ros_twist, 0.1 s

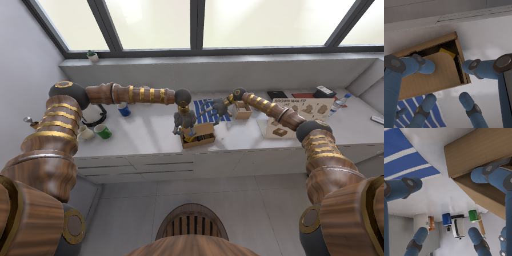R 786 -105 123, 3 70 -72, -51 63 59, 119, tips 0 -70 179, 75 -14 177, 0 69 179, -69 0 179. L 617 37 174, 12 -2 -99, -64 76 -9, 72, tips 0 45 178, 44 0 177, -2 -47 178, -43 0 177. Base. Head 0 52. Camera 113 -1 828, 62 0 -79, 0 -100 0

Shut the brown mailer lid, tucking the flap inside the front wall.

right_twist: {linear: {x: 0.081, y: 0.128, z: -0.038}, angular: {x: -0.20, y: -0.18, z: 0.17}}
right_gripper: {position: 0.125}
right_thumb: {thumb_x: 0.000, thumb_y: 0.000, thumb_z: 0.000}
right_index: {index_x: -0.006, index_y: 0.015, index_z: -0.004}
right_middle: {middle_x: 0.000, middle_y: 0.000, middle_z: 0.000}
right_ring: {ring_x: 0.000, ring_y: 0.000, ring_z: 0.000}
left_twist: {linear: {x: 0.000, y: 0.000, z: 0.000}, angular: {x: 0.00, y: 0.00, z: 0.00}}
left_gripper: {position: 0.080}
left_thumb: {thumb_x: 0.000, thumb_y: 0.000, thumb_z: 0.000}
left_index: {index_x: 0.014, index_y: -0.008, index_z: -0.009}
left_middle: {middle_x: 0.011, middle_y: -0.006, middle_z: -0.007}
left_ring: {ring_x: 0.000, ring_y: 0.000, ring_z: 0.000}
cmd_vel: {linear: {x: 0.000, y: 0.000}, angular: {z: 0.00}}
head: {pan: 0.00, tilt: 0.00}
